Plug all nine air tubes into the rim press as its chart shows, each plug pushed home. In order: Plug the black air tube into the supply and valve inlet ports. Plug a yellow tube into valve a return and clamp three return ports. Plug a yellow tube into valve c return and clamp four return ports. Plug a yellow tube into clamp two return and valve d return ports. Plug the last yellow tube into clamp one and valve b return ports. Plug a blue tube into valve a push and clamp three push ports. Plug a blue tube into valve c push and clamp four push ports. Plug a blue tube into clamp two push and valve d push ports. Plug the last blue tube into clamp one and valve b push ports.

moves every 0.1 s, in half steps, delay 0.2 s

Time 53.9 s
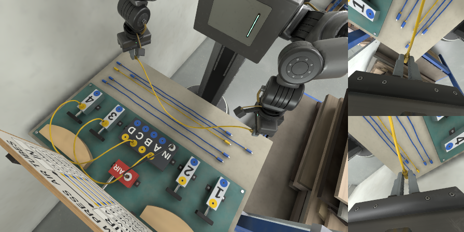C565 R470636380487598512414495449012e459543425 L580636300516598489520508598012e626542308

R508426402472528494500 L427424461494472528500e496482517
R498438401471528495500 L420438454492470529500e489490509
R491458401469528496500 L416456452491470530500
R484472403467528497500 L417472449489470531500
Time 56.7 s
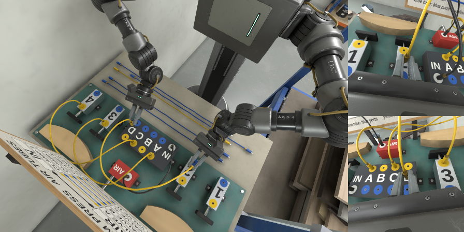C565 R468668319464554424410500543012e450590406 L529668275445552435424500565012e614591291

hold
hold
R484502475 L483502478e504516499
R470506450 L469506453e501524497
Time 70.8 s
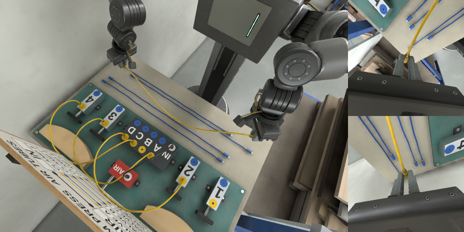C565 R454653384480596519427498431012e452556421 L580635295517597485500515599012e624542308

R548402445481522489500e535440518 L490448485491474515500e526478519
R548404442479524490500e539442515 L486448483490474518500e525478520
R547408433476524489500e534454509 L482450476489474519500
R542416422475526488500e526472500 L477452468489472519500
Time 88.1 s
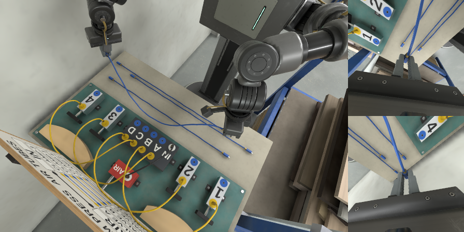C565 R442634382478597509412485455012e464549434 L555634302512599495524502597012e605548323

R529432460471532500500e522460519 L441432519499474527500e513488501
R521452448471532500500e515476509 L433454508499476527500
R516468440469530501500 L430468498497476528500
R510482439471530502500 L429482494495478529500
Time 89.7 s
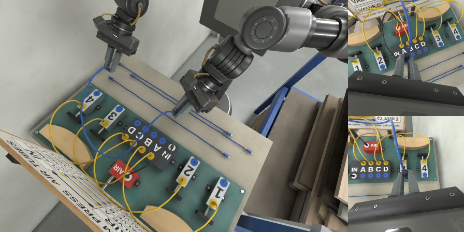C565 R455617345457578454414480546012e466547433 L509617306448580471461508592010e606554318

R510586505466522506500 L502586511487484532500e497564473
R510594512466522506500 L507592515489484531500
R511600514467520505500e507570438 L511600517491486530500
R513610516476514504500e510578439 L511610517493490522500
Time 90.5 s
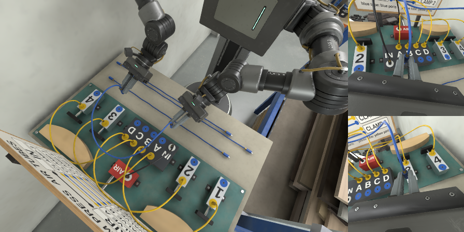C565 R459649346440554441429499570012e465571415 L509649310431554452443500582010e603583309

R507550510e494548494 L507550510
R503526505e493532500 L503526505
hold
R500500500
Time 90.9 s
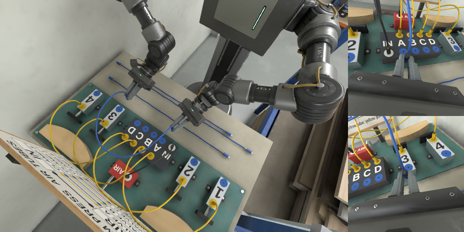C565 R461667349440553440430500571012e465583411 L511667313430553451443500582010e602594308

hold
R500500500498500501500
hold
hold
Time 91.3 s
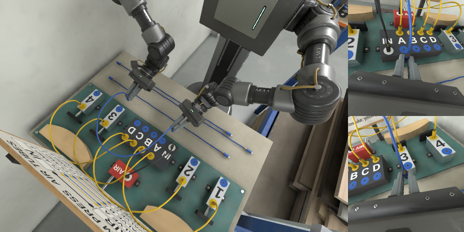C565 R461668349440553440430500571012e464585412 L511668313430553452443500582010e602595308

hold
R481504481e479516526 L478502481
R460508464e460534545 L458506461501500502500
R447512458e459538551 L449512455
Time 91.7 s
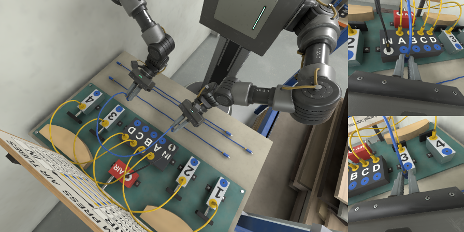C565 R461668349439552440430500571012e464585411 L511668313430553452443500582010e602595308

R451514465e473524532 L454514463
R468512476e488512518 L470514476
R485506484500498500500 L486508485
R496504493 L497506495
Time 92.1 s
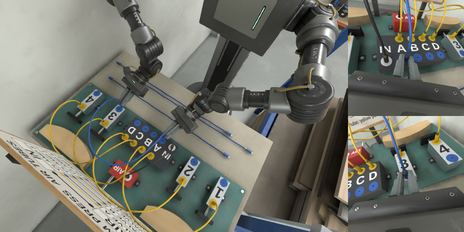C565 R452671343439553441430500572012e458591418 L502670306430553452443500582010e599596309

R499506498 L499506498
R498512501 L498510501
R499518503502500499500 L498516501
R501520502 L500522500501500497500
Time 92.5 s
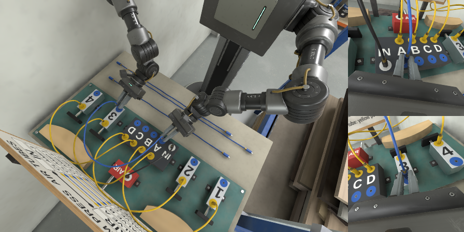C565 R450672340440553440429500571012e457592419 L501672304430553452443499582010e598598310

R503526501502500496500e498520504 L501526502502500496500
R503534501504500495500e493532507 L501538502504500495500
R501542502507498493500e490532511 L501546502505500492500
R501550502509498492500 L501556502506502491500
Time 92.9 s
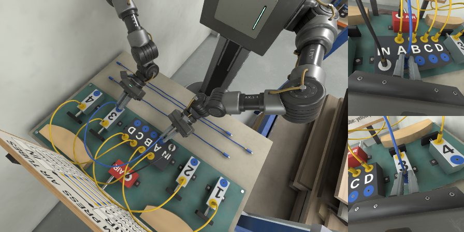C565 R450674341439552440430500571012e457594419 L500673304430552451443500582010e597599310

R503550501 L501562502508502487500
R503552501 L501560502
R503546501 L501550502508502487500
R503524501509498492500 L501526502506504491500
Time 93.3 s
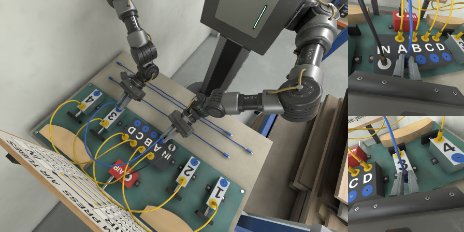C565 R450675341439551440430501571012e456598420 L500675304430551450442500581011e596602311

R501500502507498496500 L500500500504504495500e505480497
R501496502505498497500 L500494500
R503494501
hold
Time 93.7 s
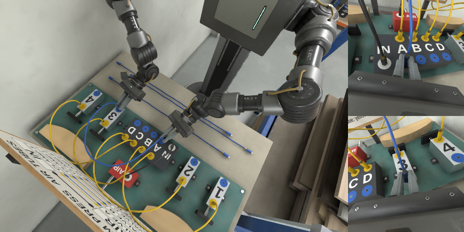C565 R450675341439551440430501571012e456597421 L500675304430551450442500581010e597601310

L501494502
hold
R503494501498500501512 L501494502498500501514
hold
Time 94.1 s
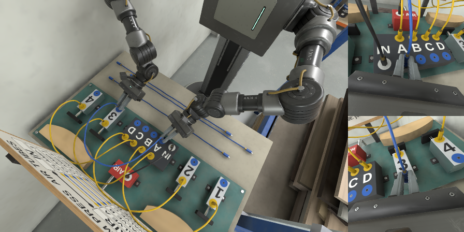C565 R450675340440553440429500571012e456597421 L500675304430553452443500582010e597599311

hold
hold
hold
hold
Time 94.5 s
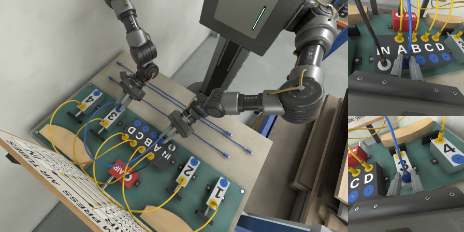C565 R450674340440553440429500571024e456596421 L500674304430552451443500582024e597599311

R503500505 L512500507
R513494513 L531494523
R526486521504498499500 L557486539501502497500
R537478528510492501500 L578480554501506490500
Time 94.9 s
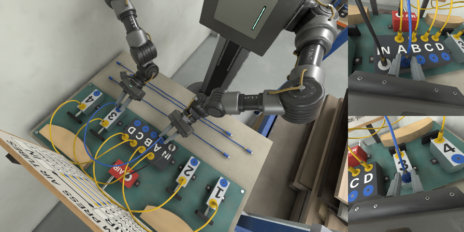C565 R450674341440553440429500571024e456596421 L501674304430552451443500582024e597599310

R541474530518486502500 L586474556501510483500e533456485
R540472529527480504500 L583472554500514474500
R535472525532476505500 L575474546499518469500
R532474524534474504500 L572476537500518467500
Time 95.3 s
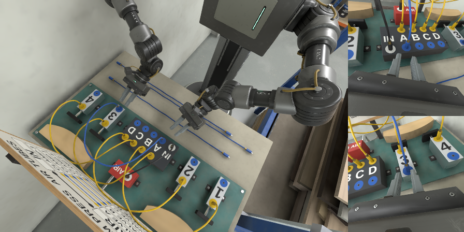C565 R456671345443556440426496567024e456594421 L514671313431556454446503584024e604594307

R530476521534474504500 L570476531500518467500
R530476521534474504500 L567476526500518467500
R526478521534474504500 L565478520500518467500
R523480521535474503500 L564478513500518467500
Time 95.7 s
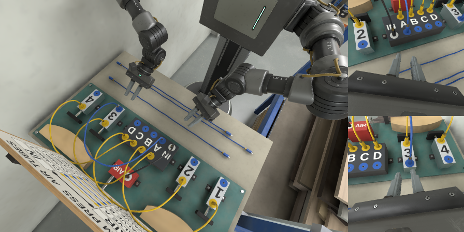C565 R463666350450567445416481551024e457585422 L528666321439569461458513590024e607582308

R517482522535474503500 L562482507500518467500e519442511
R514484522534474504500 L559484502500518467500
R508488523533474503500 L557488496500518467500
R502492525534474504500 L554490491500518467500
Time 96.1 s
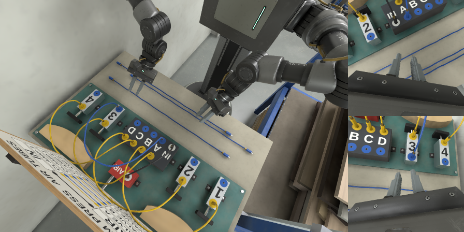C565 R467662353457576452411470533024e458578422 L539662323449579467471520594024e611571309

R497494525534474504500e504472507 L552496485500518467500
R493498526534474504500 L551500479500518467500
R488502529534474501500 L547502474500518467500
R482506531533474503500 L544506469500518467500
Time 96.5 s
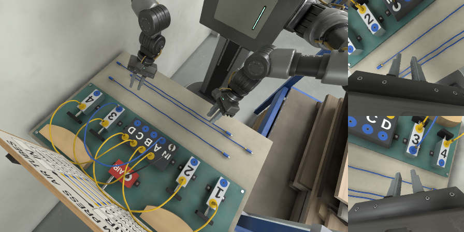C565 R468660358462585463408463510024e458573423 L549660322463589472487525596024e616564310

R476510532534474504500 L542510466501518468500
R470514534534474504500 L541514461501518468500
R465518535534474504500 L538516456500518467500e491494504
R462520537534474504500 L537520454500520467500
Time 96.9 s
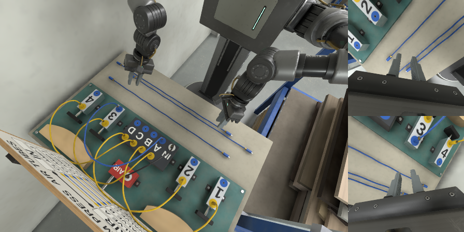C565 R465661365466591478409462482024e459570424 L559661316482595476507526596024e618562310

R455524541534474504500 L533522452498520468500
R451526542534474504500 L532526453498518468500
R446528542534474504500 L528528451498518468500
R445530540534474504500 L524532453501518468500
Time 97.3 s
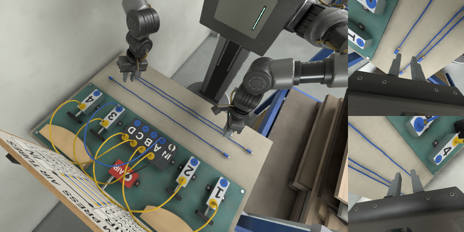C565 R458665372466594493416466458024e459571424 L567664308500597477525523594024e615562311

R440532544534474504500 L523534454501518468500
R438534545534474504500e502516489 L520534458498518468500
R435534547534474504500 L518534462498520468500
R434534545532474505500 L514532467498520468500
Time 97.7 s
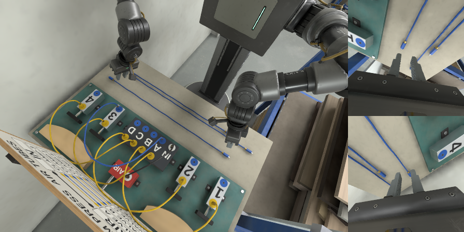C565 R448670380464593508426477437024e458574423 L571670298517595476540516590024e607567312

R437530543531476504500 L510530475498518471500
R444526539527478504500 L508526483500514474500
R456520531523482502500 L503520491499512479500
R468514523517486504500 L504514495499510484500
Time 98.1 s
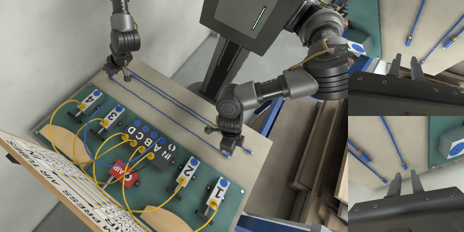C565 R435677389459589521438490422024e458579421 L574677292534590471554507584024e596573315

R481508515511492502500 L502508499499506491500
L500504500499502496500
hold
R500498500
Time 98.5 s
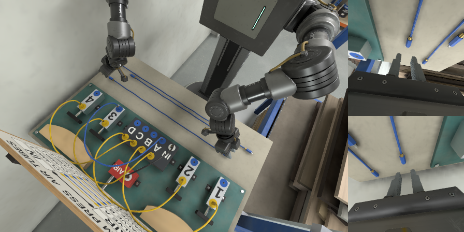C565 R428680394455585528446500416024e459582420 L575680290542585469560500580024e589578318

hold
R500502500500500500497 L500502500500500500497
R508516495500506500500 L493516504500498500500
R515530490500510500500 L488532508500494500500
R513534491 L490536507
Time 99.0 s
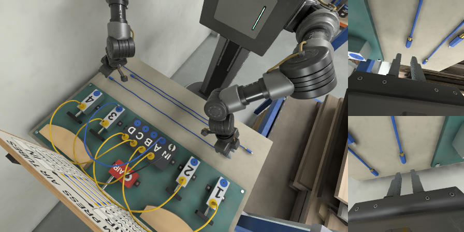C565 R428680394455585528446500416024e459582419 L575680290542585468560500580024e588578318

R505530497 L497530502
R502526499 L500526500
R501528502 L501528502
R500524500 L498524501
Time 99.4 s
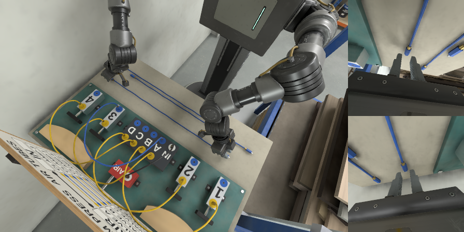C565 R430686392457585531443500418021e460587416 L573686291543585470557500582021e585584319

R500520500 L498520501
hold
hold
hold
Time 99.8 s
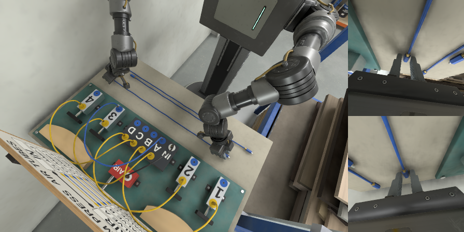C565 R430691392457585531443500418021e460591415 L573691291543585470557500582021e584588319

R500502500500502500479 L500504500502500499479
hold
L500502500500500500500
hold
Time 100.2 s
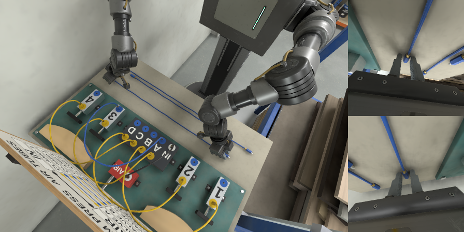C565 R430691392456585530443500418021e460591415 L573691291543585469557500582018e584588319

hold
hold
R500478500497502499500 L501478502502498503500
R502448499494508499500 L501450502504494507500
R503412498486518497500 L502412499509488513500
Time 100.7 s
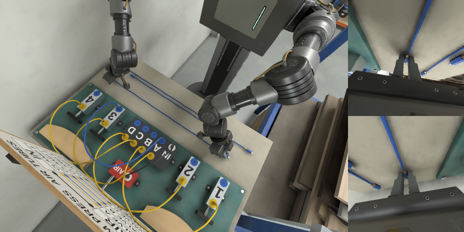C565 R430691393457585531442500418012e461591415 L573691291543585469558500582012e584588319

R509392499481528496500 L504392502510482520500e564406485
R512380497478534495500e490412547 L501380504513480523500
R515378493476536496500e505402540 L494380509514478525500
R516380492476536496500e509406539 L485382514511476524500
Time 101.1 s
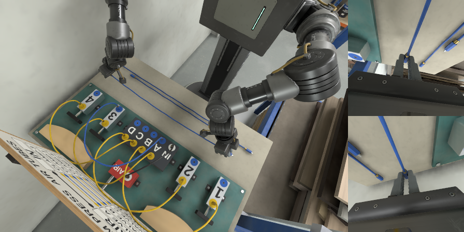C565 R430677392461588528434495425012e458580421 L573677291538589476552501585012e592575316

R516384492477534498500e515410541 L474386522511476524500
R516390495478534500500e516418540 L459388532508476523500
R514396496479532501500e520426537 L450394540507478522500
R514402496478532503500e523428535 L441400545506478520500
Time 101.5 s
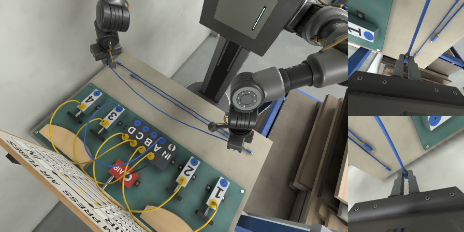C565 R433654390469592522418486444012e459563429 L570654294526596488538502592012e605559316

R513404491478532503500e524432537 L435404547504478521500e504442536
R512406490476532504500e523442535 L430408546503478522500e499444539
R510410486476532506500e519454533 L427412545504478524500e499454534
R507420481474532507500e525454527 L421420540502478525500
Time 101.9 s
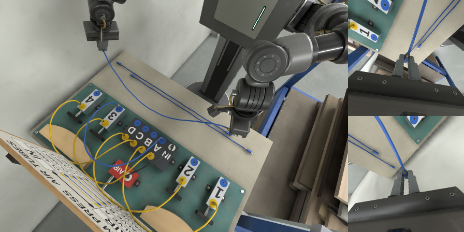C565 R436635389471595515409477466012e463548436 L560635302513599495524502597012e609548321

R500432474474532507500e525460517 L416432533500478526500
R494448466474532507500 L411448525497476525500
R490462459472532509500 L409462518498476525500
R488476455470530510500 L406476513498478525500
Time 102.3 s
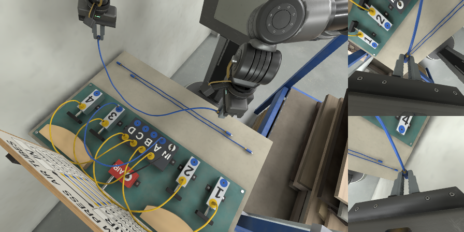C565 R437619386469595505405470490012e468539442 L545619310498600496509504600012e607541327

R485486455470530510500 L407486511496480527500
R487490454470528510500 L408490510494480528500
R487492454472528511500 L413492509491480527500
R488494455470528512500 L414496508491480527500
